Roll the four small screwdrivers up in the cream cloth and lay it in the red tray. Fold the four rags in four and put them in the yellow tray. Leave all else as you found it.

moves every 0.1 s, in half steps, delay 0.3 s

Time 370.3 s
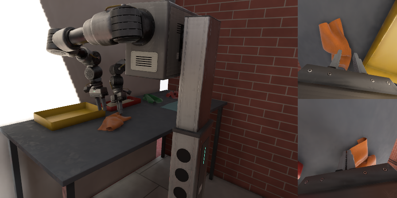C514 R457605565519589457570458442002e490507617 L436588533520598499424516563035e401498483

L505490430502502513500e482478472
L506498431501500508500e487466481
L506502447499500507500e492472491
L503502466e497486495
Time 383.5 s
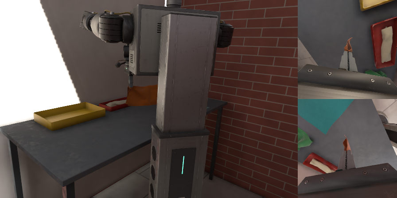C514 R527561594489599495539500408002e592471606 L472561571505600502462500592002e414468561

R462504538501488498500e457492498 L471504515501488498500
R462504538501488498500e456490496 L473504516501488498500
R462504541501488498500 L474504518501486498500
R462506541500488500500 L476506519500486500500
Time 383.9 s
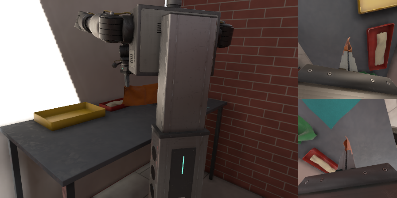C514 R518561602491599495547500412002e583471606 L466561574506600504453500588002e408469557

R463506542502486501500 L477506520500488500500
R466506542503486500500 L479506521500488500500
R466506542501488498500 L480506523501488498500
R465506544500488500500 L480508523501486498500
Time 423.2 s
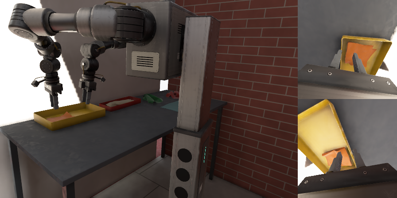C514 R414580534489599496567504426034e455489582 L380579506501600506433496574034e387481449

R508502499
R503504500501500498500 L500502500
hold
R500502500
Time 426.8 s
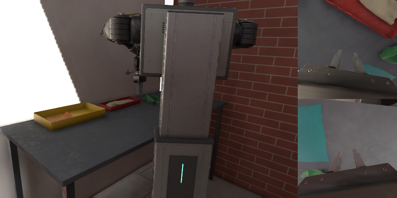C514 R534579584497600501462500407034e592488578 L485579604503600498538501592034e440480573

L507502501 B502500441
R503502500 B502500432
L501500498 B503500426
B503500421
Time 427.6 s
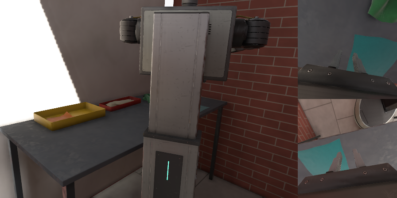C514 R573579579498600502434500425034e624488557 L533579614502600497566501575034e477480597

B502500430
B502500438
L497502500 B502500448
B502500459
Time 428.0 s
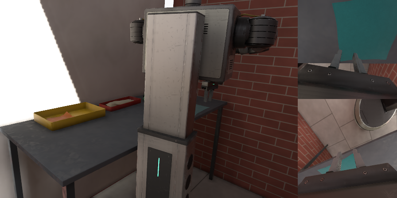C514 R600579567498600503418500443034e646488530 L571579611502600497583501556034e516480609

B501500471
R496502502 L496502502 B501500484
L496502502500498500500 B503500494
L496502502 B513500500
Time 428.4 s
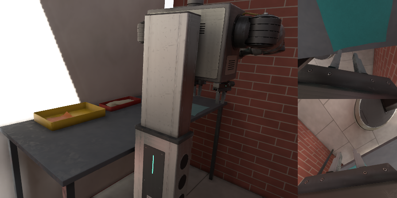C514 R612579559498600503412500453034e652488518 L587579606501600496589501546034e532480611

B528500501
B544500500
B553500498
L508508507 B557500498
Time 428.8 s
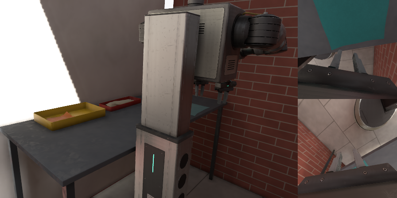C514 R614578560499600503411501455034e654488517 L590578607501600497589500545034e537480613

B554500498
B546500499
L497496495501500498500 B533500500
L497498495 B517500500
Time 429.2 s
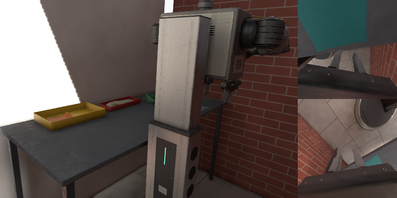C514 R630579577498600503411500455034e667488532 L606579625501600496589501545034e549480628

B506500506
B502500519
R494498498 L494498498 B503500537
B506500552
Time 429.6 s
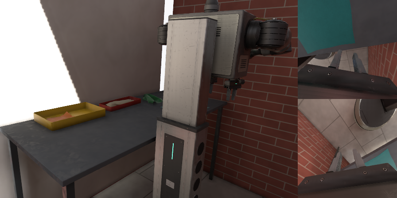C514 R638579586498600503411500455034e677488543 L614579634501600496590501545034e559480639

L496506507 B508500564
B509501572
R497502500 L497502500 B509501574
B509501571
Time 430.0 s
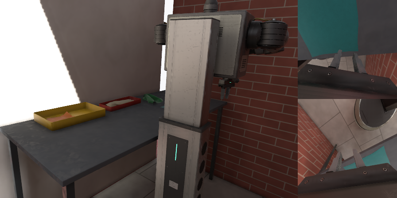C514 R628579595498600503416500446034e673488554 L599579639502600497584500554034e547480640

B508501565
B506500554
L503502500 B505500541
R504502498 L504500498 B503500525
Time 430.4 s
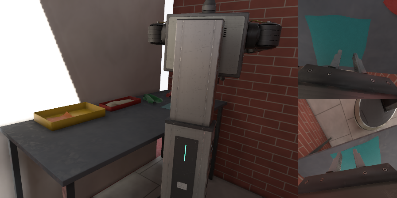C514 R607579610498600502429500429034e660488580 L570579648502600497571500570034e520480637

L505500497
R505502497 L507500498
hold
R503502500
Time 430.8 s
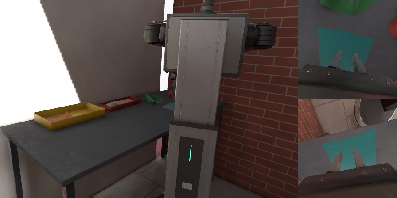C514 R596579616498600502437500422034e651488593 L555579650503600497563500577034e504480633

hold
hold
hold
hold
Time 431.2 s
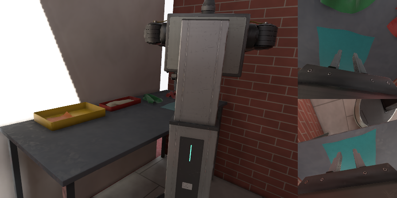C514 R597579616497600502437500422034e651489593 L556579649502600498563500577034e504480633

R500514500 L497514500
R496528502 L494528500
R492544503500498500500 L489546504500498500500
R491554508 L488554505
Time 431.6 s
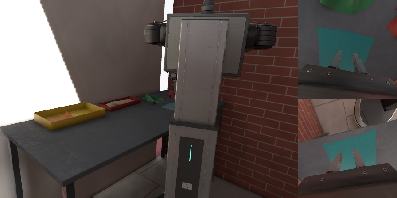C514 R597579616497600502437500423034e651489593 L556579650503600498563500577034e504480633

R491560508500498500500 L486560504500498500500
R490560505500498500500 L486560501500498500500
R492560503500496500500 L487562502500496500500
R490562505 L486562504
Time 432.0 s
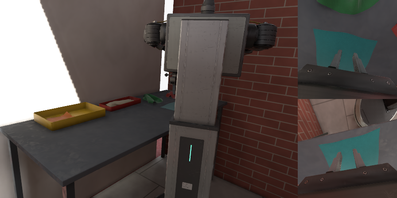C514 R595589617497600502438500422034e648496593 L554589650502600497563501578034e504487633

R492562506 L489562504
R493558505 L489558504503498500500
R496544502 L493546502
R500528500 L497528500
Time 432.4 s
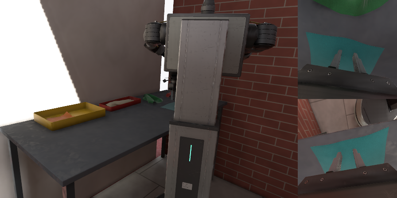C514 R594600618497600502439500421034e644502592 L551600651503600497561501579034e504494632

R500514500
R500506500502498501500
hold
L500502500
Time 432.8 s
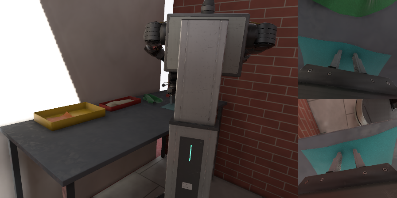C514 R593608619497600502439500421034e641509591 L550608651503600498561500580034e505501631

hold
L500504500
R500504500
R500506500 L500506500
R500508500 L500508500
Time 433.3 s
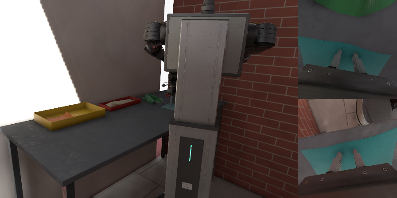C514 R593608619497600502440500420034e641509591 L550608651503600498561500580034e505501631

R500506500500500500490 L501508498500500500491
R500506500500500500490
R500508500500500500490
L500508500
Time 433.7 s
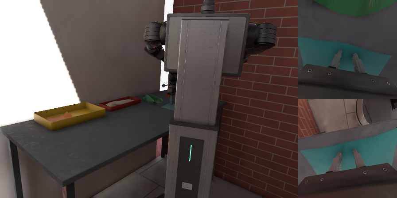C514 R593608619497600502440500420034e641509591 L550608651503600499560500580034e506501631

hold
hold
R500506500498500499495 L500508500498500499494
L500506500
hold
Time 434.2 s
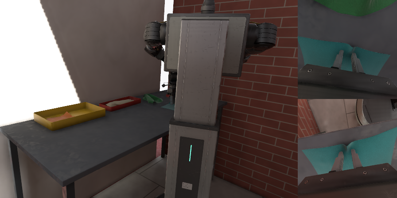C514 R593608619497600502440500420025e641509591 L550608651502600499560500580026e506501631

R500508500 L500508500
R500508500502500501492 L500508500500500500492
hold
R503506500
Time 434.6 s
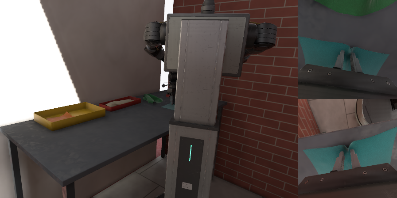C514 R593608619498600502440500420020e640509591 L550608651503600498561500580020e505501631

hold
R502508501498500499494 L499506502500500500494
R502508501498500499494 L499508502500500500494
R501508498500500500495
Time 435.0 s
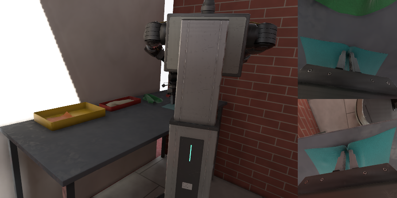C514 R593608618497600503440500420012e641509591 L550608651503600498561500580012e505501631

hold
L499508502500500500495
hold
hold
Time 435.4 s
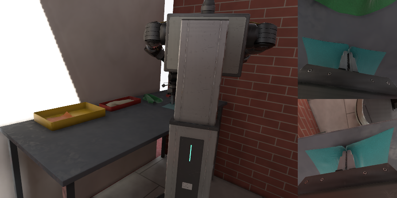C514 R593608618497600503440500420002e641509591 L550608651503600498561500580003e505501631

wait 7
R502494501 L499494502
R502478501 L499478502
R502458501 L499458502
R501442498 L497442500499500502500
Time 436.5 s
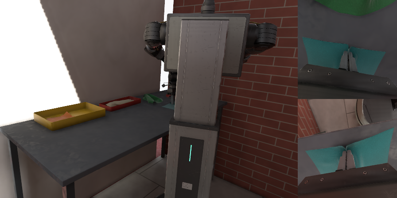C514 R593608618497600503440500420002e641509591 L550608651503600498561500579002e505501631

R501434498497502500500 L498434499
R501434498 L500434500
R503436500 L499436502
R503438500500500500500 L499436502
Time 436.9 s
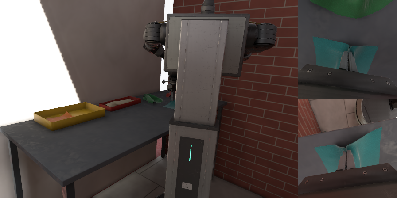C514 R593599619497600503440500420002e643505592 L550599651503600498561500579002e503496632

R504434501e509440508 L500434500500498500500e489448504
R507436501500498500500e508424507 L504436498500496500500
R515440507498490499500 L505440494500490500500
R524448518498482499500 L509448489500484500500
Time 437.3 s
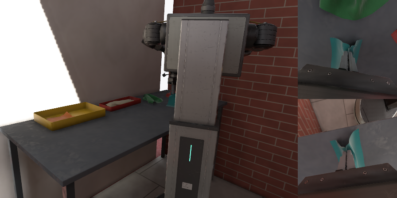C514 R593585619496600502439500421002e646496593 L550585652503600498561500579002e500487633

R532460527500476500500 L512460486499476502500
R537470534500472500500 L513472485499472502500
R538480535500468500500 L516480482500468500500
R537484537500468500500 L516484482500468500500
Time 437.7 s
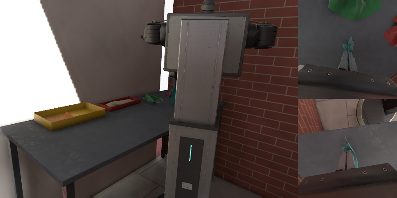C514 R597573621497600502446500416002e648483594 L551573650503600498554500584002e498478633

R535488536500468500500 L514486481498468499500
R534488537500468500500 L516488482500470500500
R532490536500468500500 L518490482500468500500
R531490537500468500500 L521492481500468500500
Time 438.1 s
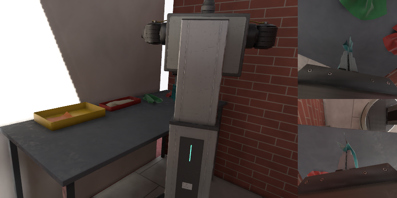C514 R604569628496600501465500406002e652478593 L554569646504600498534500594002e498477632

R528492538501468498500 L523494480500468500500e518486500
R527494536501468498500 L523496480499468502500e527476499
R524496537501468498500 L524496478499470502500e523484501
R526496538500470500500 L525496477500470500500e521494500
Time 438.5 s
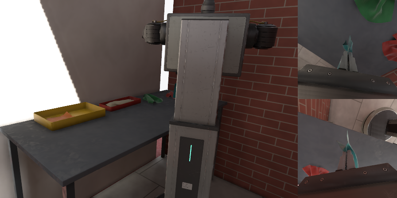C514 R611566636496600500487499401002e651475593 L558566643504600499513500599002e499477633

R526498538500470500500 L525496480500468500500
R524500537500470500500 L524498481500470500500
R518498528501476498500 L519496487498478499500
R511500518501486498500 L512500489500486500500
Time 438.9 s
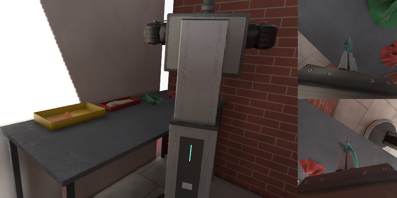C514 R616565643496600499508499400002e648473594 L563565638504600500491500600002e504474633

R505500507501494498500
hold
hold
hold
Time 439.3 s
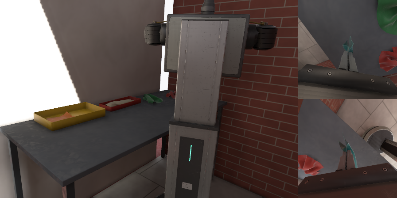C514 R619565649497600499523500403002e643474595 L567564636504600500477500597002e507474633

hold
hold
hold
B499500496
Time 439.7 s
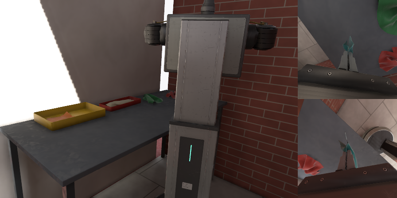C514 R619564649497600499523500403002e643473595 L567564636504600501477500597002e507474633

B498500485
B496500468
R507502498 L504502498 B494500451
B492500438
